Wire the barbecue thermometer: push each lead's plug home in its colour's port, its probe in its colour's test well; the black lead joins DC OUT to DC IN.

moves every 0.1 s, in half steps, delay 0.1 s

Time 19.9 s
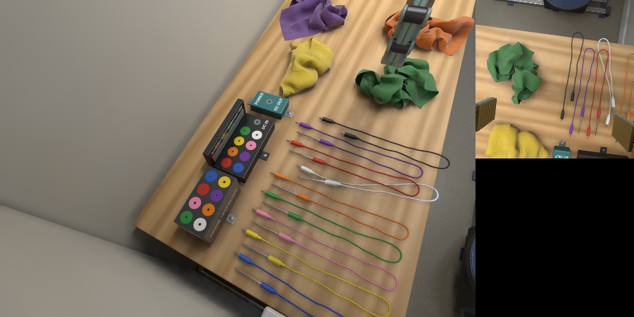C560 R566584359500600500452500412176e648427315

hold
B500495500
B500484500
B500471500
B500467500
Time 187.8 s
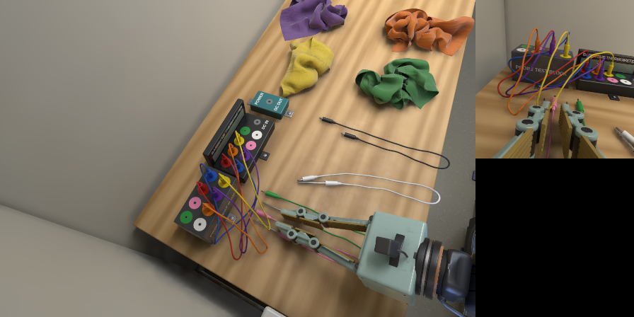C560 R509644288419541543547500589017e593492255

R480510510
R480508510
R477506513
R475502514
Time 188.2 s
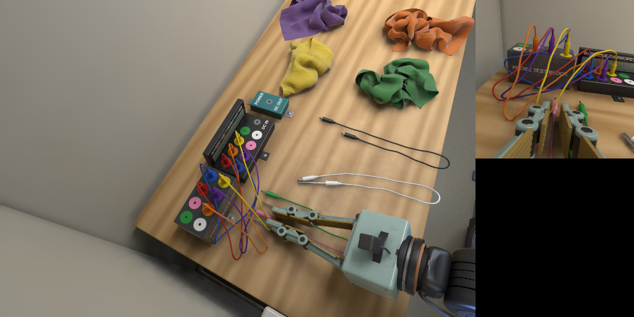C560 R504646291420541543547500588017e592495257

R474500512
R480500508
R485502507
R493500504
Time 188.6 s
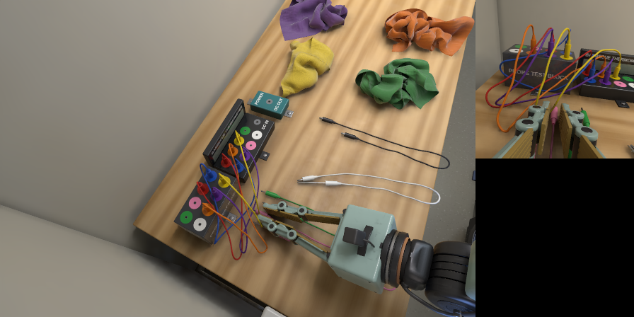C560 R499646293420541543547500588017e591496260

hold
hold
hold
hold
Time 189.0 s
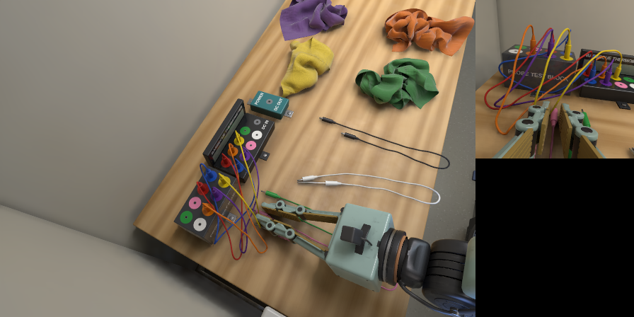C560 R498646293420541543547501588017e591496260

R500500500500500500483
hold
hold
hold
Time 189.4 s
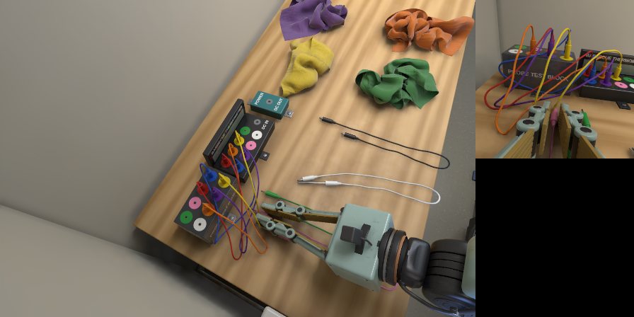C560 R498646293420541543547501588011e591496260

hold
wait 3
R507496496
R514492491
R527486485
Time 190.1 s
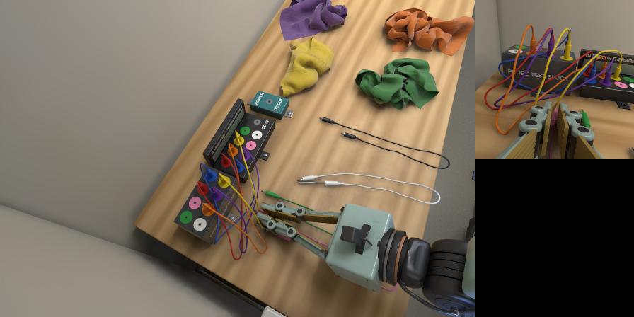C560 R499646293420541543547501588010e591496260

R534484481
R538484480
R534488481
R525494486
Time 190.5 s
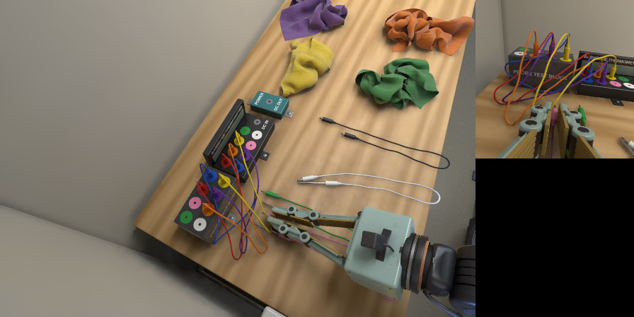C560 R506643290419541542547501588010e593491257

R516496491
hold
hold
hold
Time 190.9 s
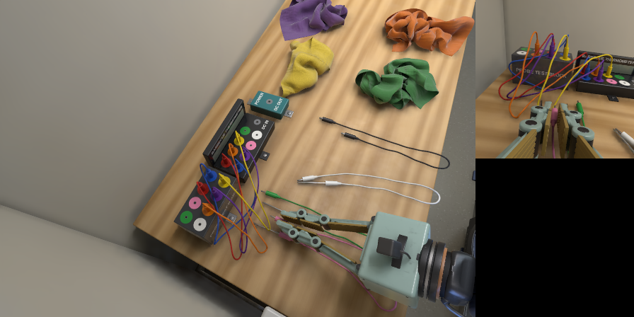C560 R510642288419541543547501588010e594490254

hold
hold
R500488500
R500470500
R502434499
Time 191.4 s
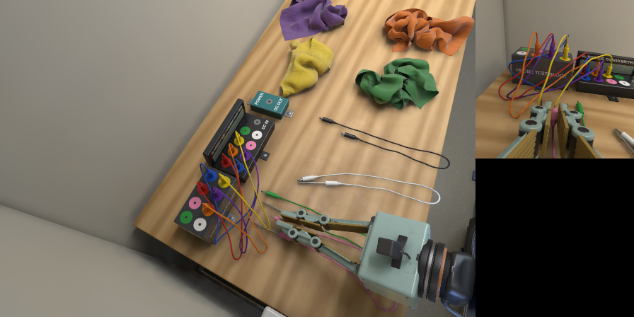C560 R509641288419541543547501588010e595490254

R500406500497504497500
R499398503483514493500
R494408502469524489500
R490418509460530487500
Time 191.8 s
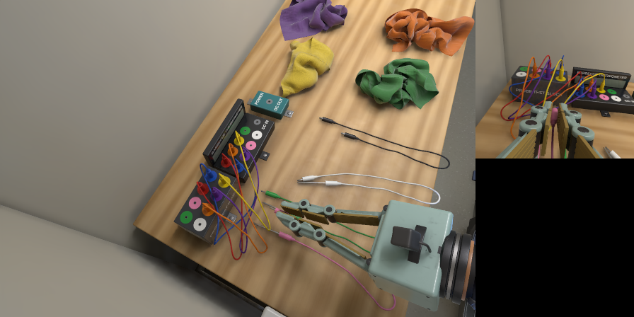C560 R509624288421544544550504586010e603472255

R489422518455532485500
R486434529455532485500
R484448536460528487500
R483460541465522490500
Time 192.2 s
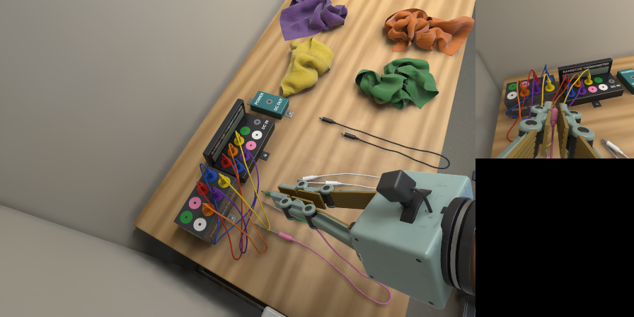C560 R507608291437564544570522568010e617451262

R484472543470518492500
R487476540475518493500
R488482535477516495500
R490486535479514494500
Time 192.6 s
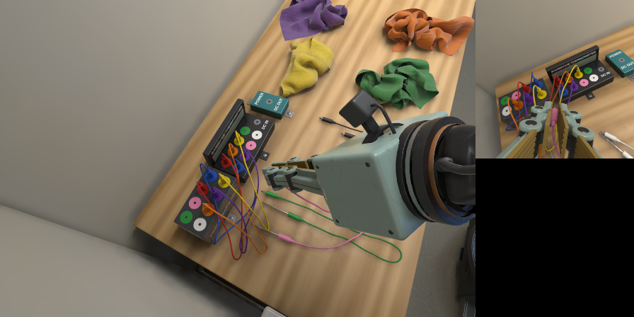C560 R504601300448577537581530551010e622444272

R491486532482514495500
R491490532482514495500
R491492530482514495500
R489492533480512496500
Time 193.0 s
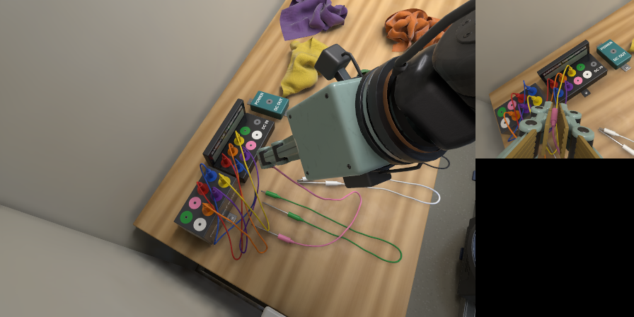C560 R502598307455584531587533537010e623444279

R489494533479514494500
R490494535479514494500
R489498537477516493500
R489498545473518494500
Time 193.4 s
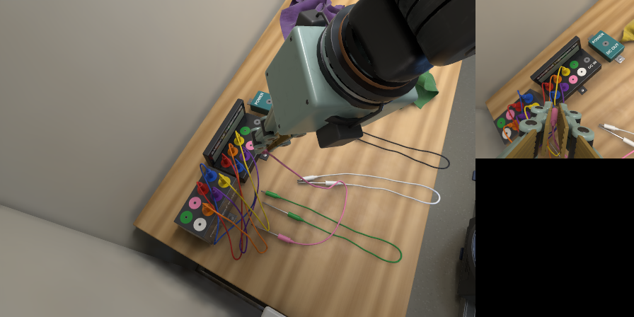C560 R499597314462590523591533523010e622445287

R487500552469522493500
R483500560463526490500
R480500569457530488500
R478502582448534487500
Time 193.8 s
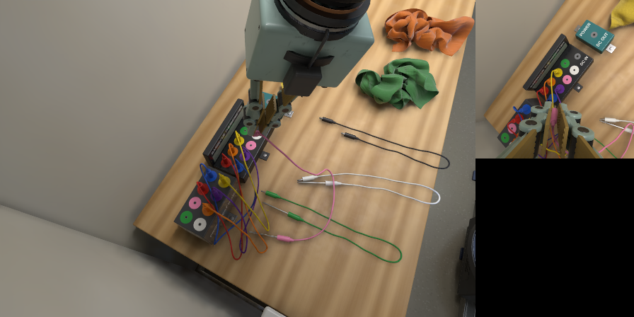C560 R496596324471595509596529501010e618451300

R477506589441540487500
R482524575437542486500
R489548552441540487500
R494586529462526493500
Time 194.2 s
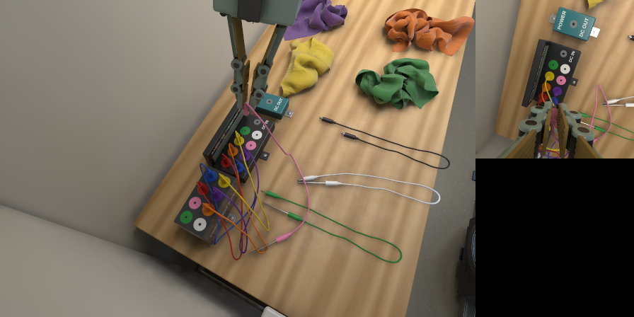C560 R492597341481596478593511465010e611470324

R499612511483512499500
R503626501496506501500
R504614501
R503580501
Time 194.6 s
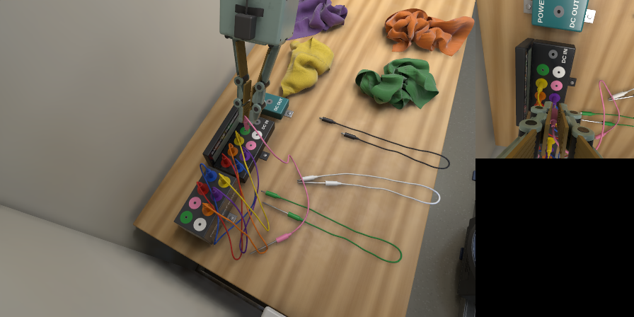C560 R491618344481591463589500454010e605488335

R502546499
R504516499
hold
hold
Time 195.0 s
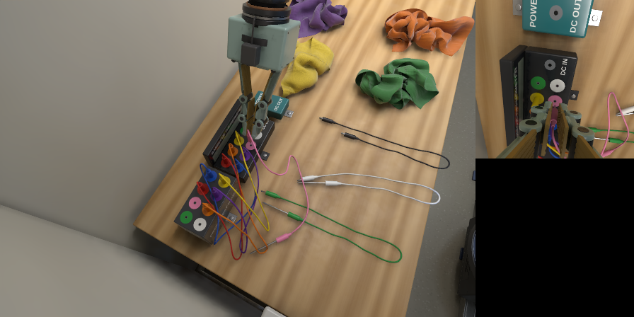C560 R491629344480591464588501453010e603493336

hold
R499508503
R499514503498500501500
R499520503
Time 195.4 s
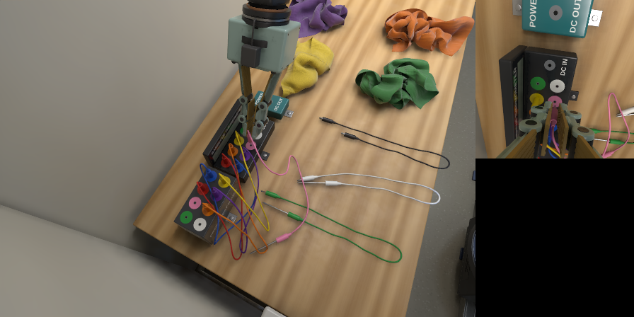C560 R491630344480591464588501453010e602494336

R500518500
R500514500
R500510500
hold
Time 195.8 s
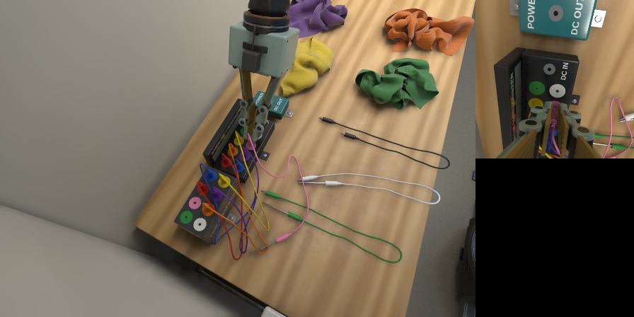C560 R491633345480591463588500453010e602496337

hold
hold
R500508500
R500516500
R500522500
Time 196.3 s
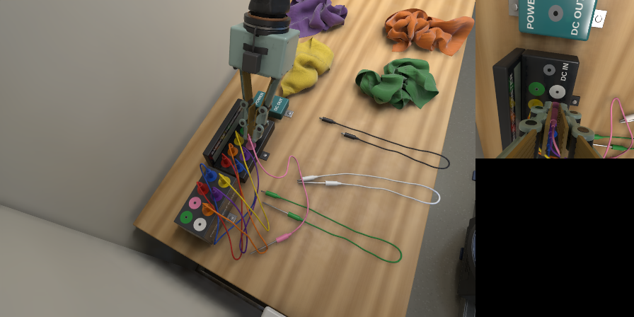C560 R491634345480591463588500453010e602497337

R500526500
R500524500
R500524500
R500526500
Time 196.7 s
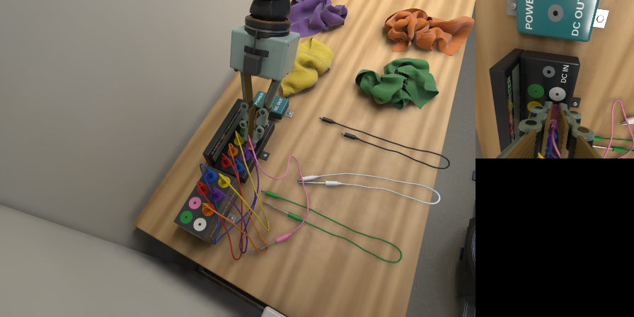C560 R491636345479590462588501453010e601498338

hold
hold
hold
R500510500
R500502500503500497510
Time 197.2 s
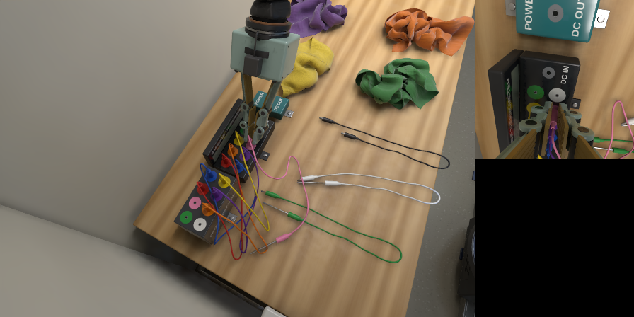C560 R491637345479590462588501453010e601499338

R500500500503500497506
hold
R500500500
hold
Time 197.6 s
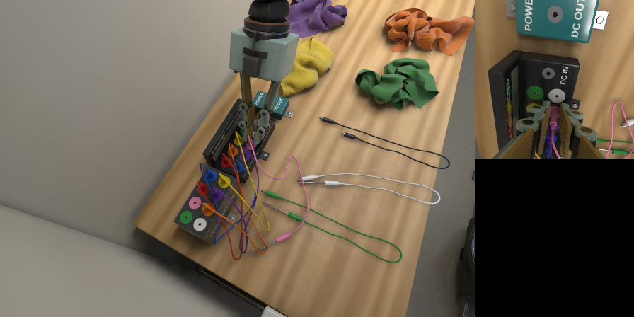C560 R491637345480591463588500453016e601499337

hold
hold
R501488504
R505472509
R510442520497502499500
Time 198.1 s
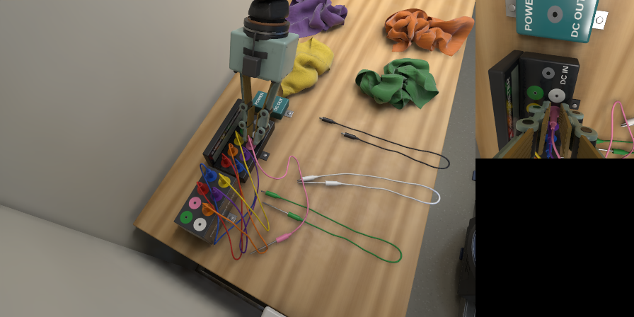C560 R491636345480591463588500453016e601498337

R515422527494506495500
R515428522480524483500
R514454510465542469500
R509482501456552459500
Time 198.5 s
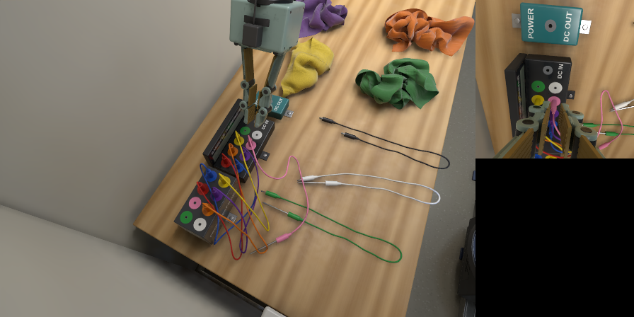C560 R494622349481590460584493446016e605492340

R512490490454552460504
R514494477452554461500
R516500464452554461500
R521502445453554462500
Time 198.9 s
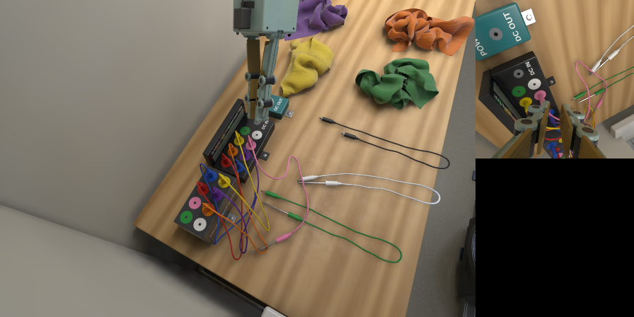C560 R496618348486579440550454427020e604504348

R523502434453556462500
R527498427452554461500
R526498423452554461500
R527498418454554460500
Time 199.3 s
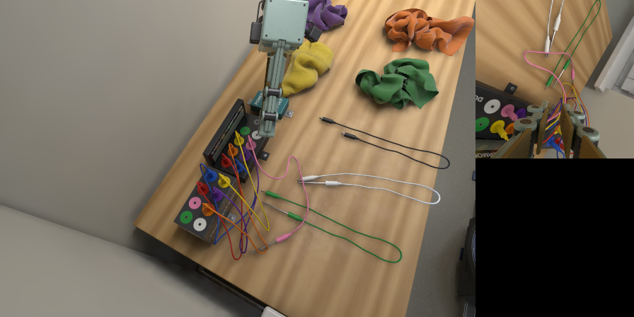C560 R501618335478562424504423436020e607502351

R527496418454554460500
R525498419454554460500
R525498419454552460500
R525494419454552460500
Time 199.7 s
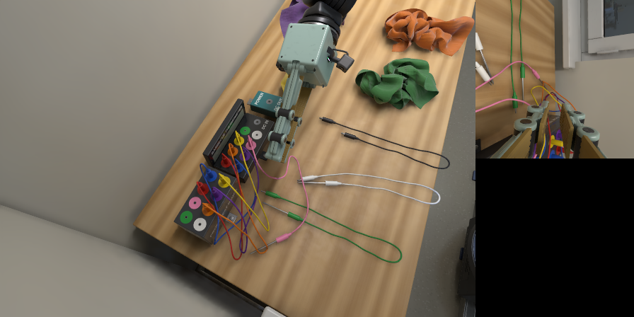C560 R506618318460544419460413472020e609492349

R522496422456552459500
R522498422456552459500
R520500424456550461500
R520508429456550459500
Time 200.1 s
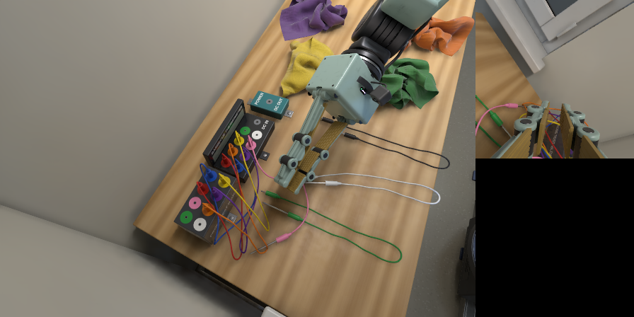C560 R511616301439533427435427521020e610483340

R516514436456552459500
R509522449458552461500
R506530465458552461500
R498536480458552461500
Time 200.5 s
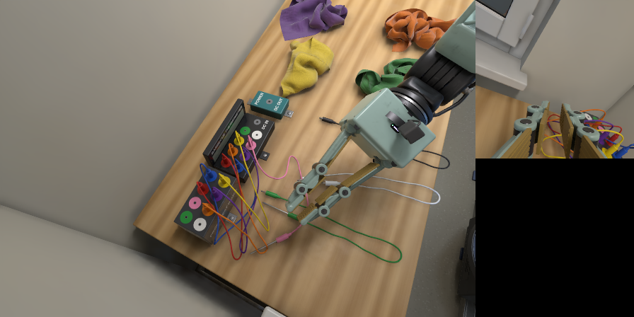C560 R515619288423532445436461566020e606478325

R493546490459550463500
R486568494473536473500
R482584495488518487500
R482572495
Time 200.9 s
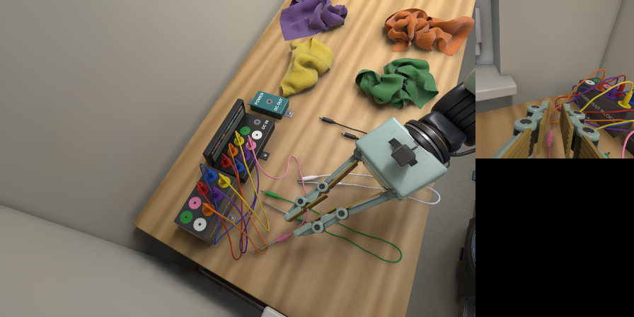C560 R514630285416539462458498591020e602480313

R488544495500502500500
R496514499502502499500
hold
hold
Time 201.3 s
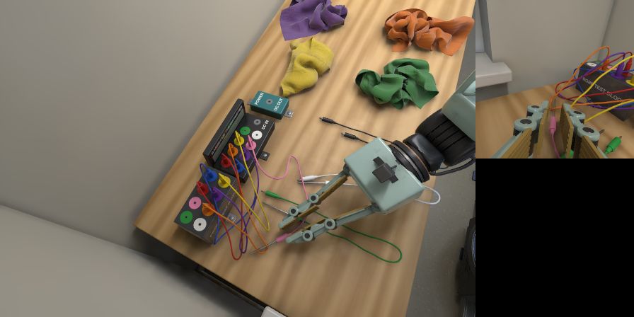C560 R511640284416540464461500592020e597489311

hold
R492508496
R486514494500498500500
R483522493
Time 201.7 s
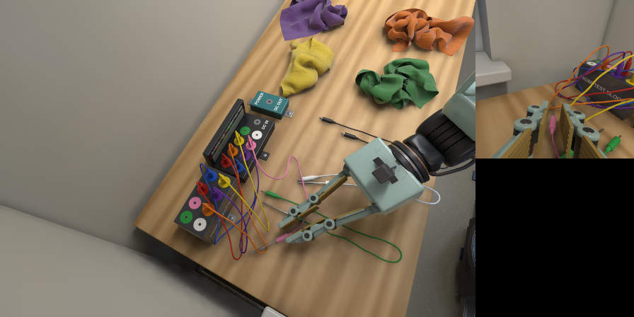C560 R510641284416540464461500592020e596489311

R486520494
R492520496502500499500
R497518499
R500510500
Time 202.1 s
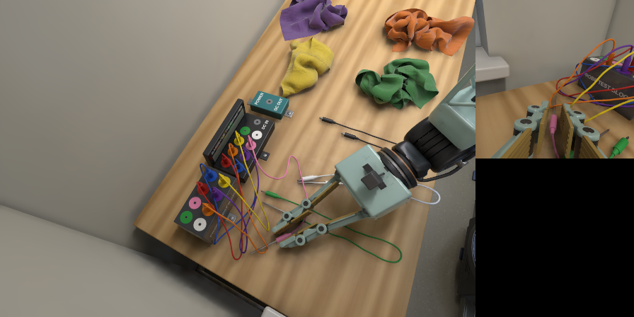C560 R507645283416541463460500591020e594494310

hold
hold
R500500500500500500480
hold
hold
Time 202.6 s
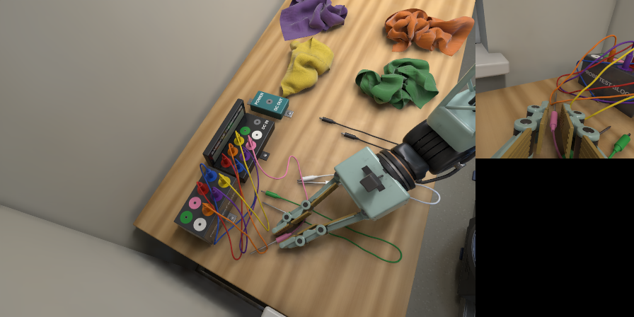C560 R507646283416541463460500592020e594495310

hold
hold
hold
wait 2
R510498505
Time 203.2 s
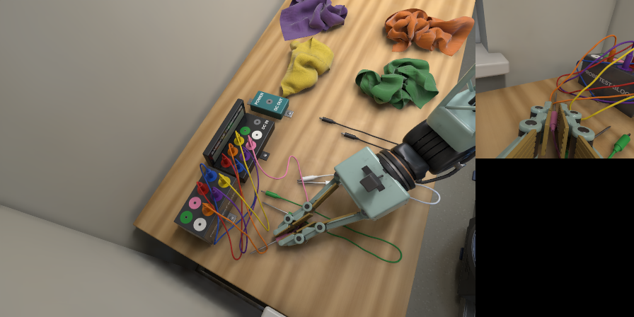C560 R507646283416541463460500592010e594495310

R524492511
R551480522
R570466529503496501500
R558444526512482513500
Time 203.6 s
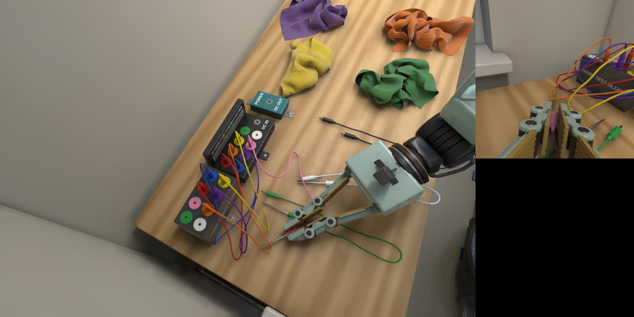C560 R515644286416541464460499592010e596492313

R530426516524464524500
R509424510535450531500
R503424510539444536500
R499430509539442538500
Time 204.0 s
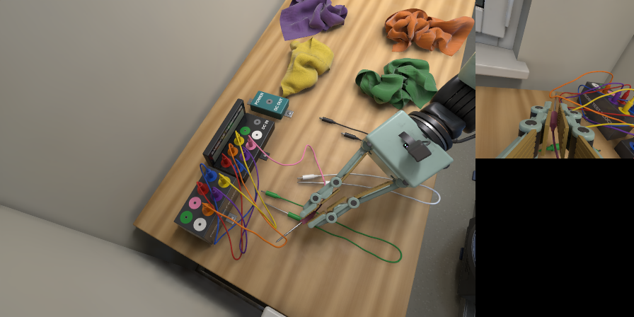C560 R521629289420536451441472576010e603483323

R496430508540442540500
R490428509540442540500
R482428510542444539500
R466428513542446539500
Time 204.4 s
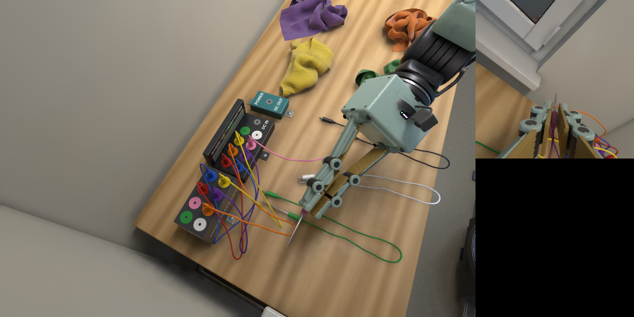C560 R520614290435533431431437535010e610476332

R452428515542446539500
R436428518539448538500
R428430518539450538500
R423442516540450540500
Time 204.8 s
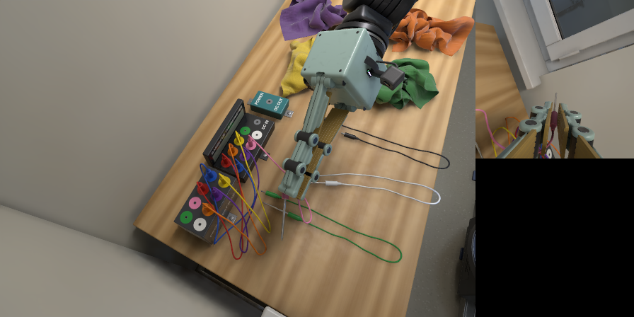C560 R509599294456540420447416487010e613472333

R423456516540450542500
R421472516538452542500
R423486514538452542500
R421494510538452542500
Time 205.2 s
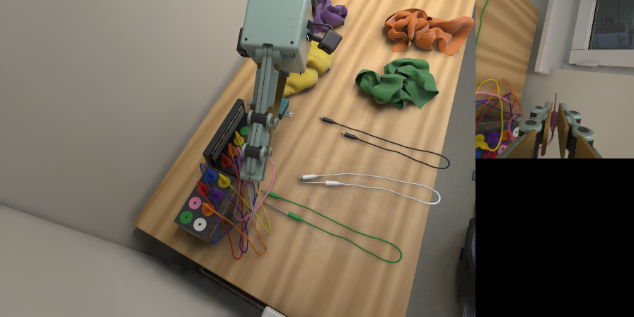C560 R493590298476555420485417446010e608478330

R423498509538452541500
R423498509538452541500
R425500509538452541500
R429500508536454541500
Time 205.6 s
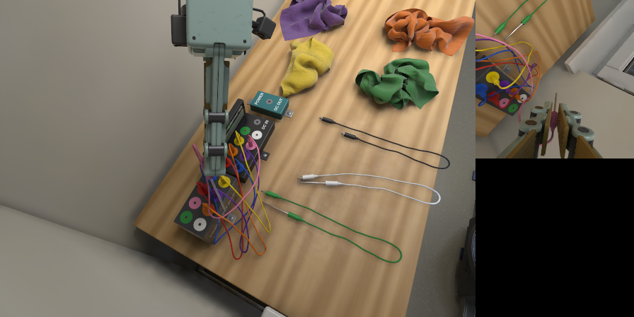C560 R477589301487572432531438428010e598495325

R431498507536452541500
R439500505538452541500
R449504499540450540500
R466514498539452538500
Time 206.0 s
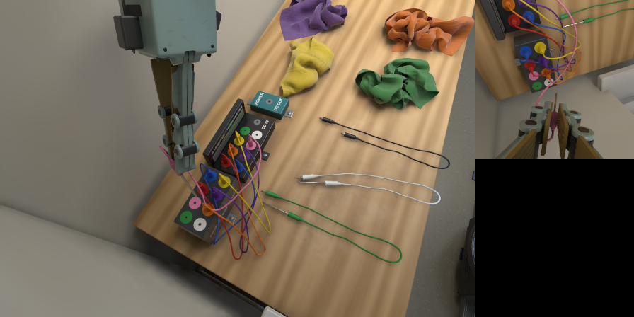C560 R464588303487585449570472435010e590512318

R478530496535458533500
R491562497524474522500
R499590496512490511500
R501586496503498503500
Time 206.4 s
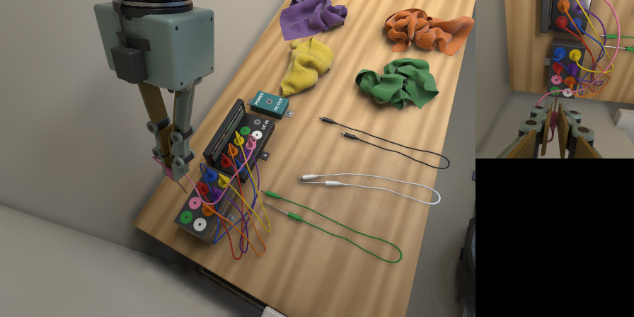C560 R460596303481591463588499452010e590506310

R503554497
R502520499
hold
hold
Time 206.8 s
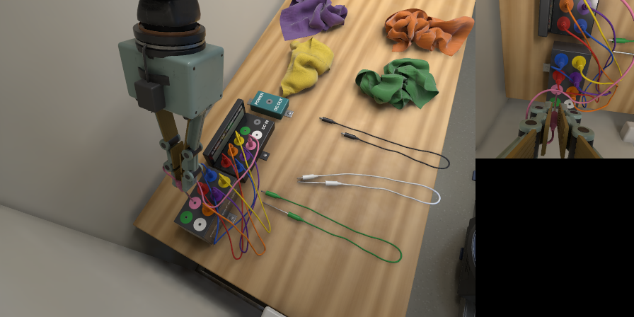C560 R460606303480591463588500453010e590506310

hold
hold
hold
R502506499503500501500
R502510499504500501500
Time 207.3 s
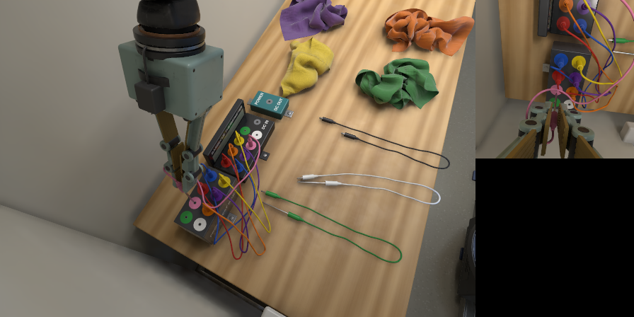C560 R460607302480591464588500453010e590507310

R501512497504500501500
R500510500
R500510500
R500510500
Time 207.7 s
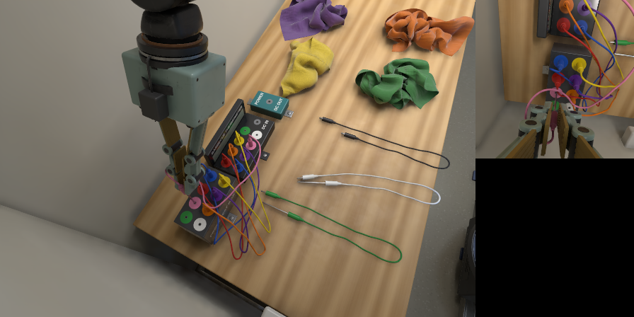C560 R460609302480592466588501453010e590505308

R500508500
hold
hold
R500518500
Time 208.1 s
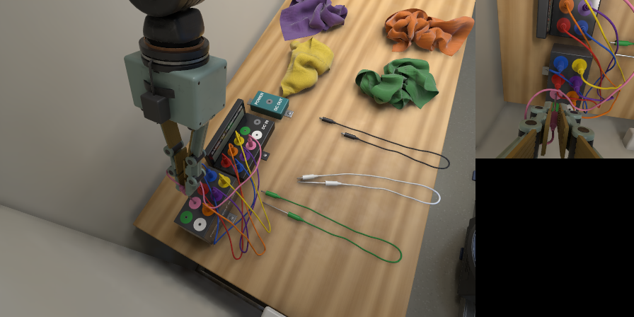C560 R460610302480592466588501453010e590506308

R500532500500500500510
R500528500500500500507
hold
hold
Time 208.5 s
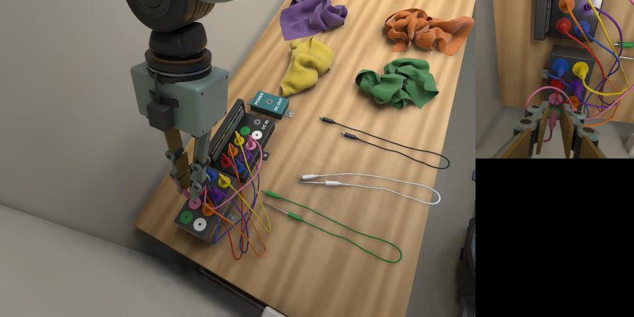C560 R460615302480592466588501453021e589508309

R500498500
R500484500
R500468500
R500472500
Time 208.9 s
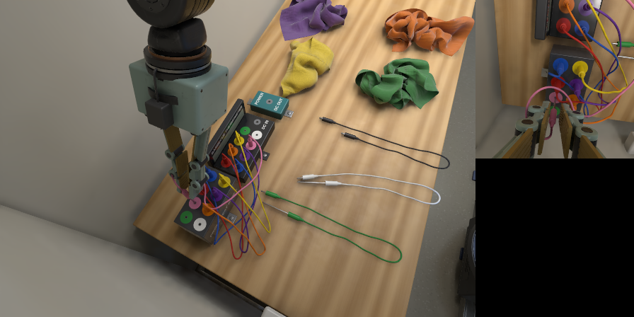C560 R460613302480592466588501453018e589507309

R500490500
R500500500
R500498500500500500483
hold
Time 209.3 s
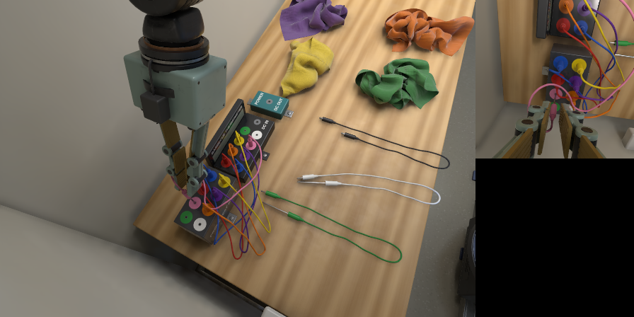C560 R460610302480592466588501453018e590506308

hold
hold
R500502500
R500508500
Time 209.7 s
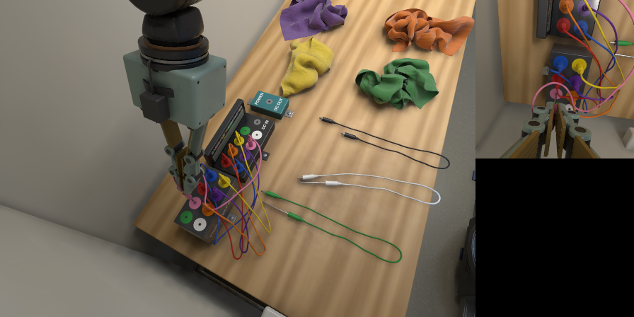C560 R460610302480592466588501453004e590506308

R500518500
R500534500
R500548500
R500554500
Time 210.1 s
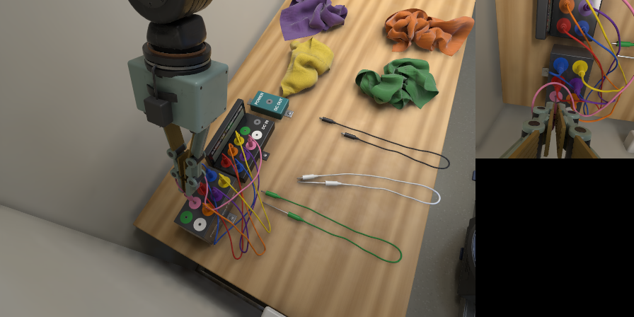C560 R460613302480592465588502453004e589507309

R499556498
R499550498
R500548500
R500540500
